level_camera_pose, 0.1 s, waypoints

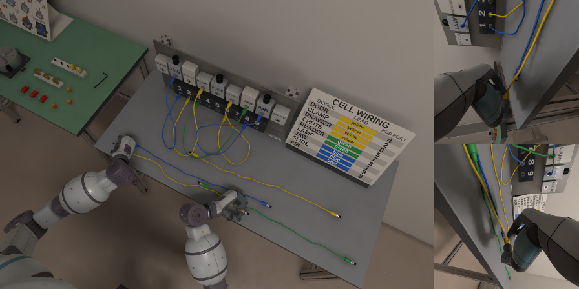R 111 1232 265, 72 61 -32, 45 -7 89, 0, tips 24 43 133, 27 73 135, 9 55 79. L -463 1232 572, -68 61 40, -46 7 -89, 0, tips 24 -43 133, 27 -73 135, 9 -55 79. Base. Camera 1279, 0 91 42, 100 0 0
R528808316572561468545493589000t500500500i500500500m500500500 L384808393432561540454507411000t500500500i500500500m500500500 B500500500

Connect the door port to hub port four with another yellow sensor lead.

R525806319572562468546492589000t500506498i501494498 L385804393432561540454507411000t501495498i501506497 B501500500
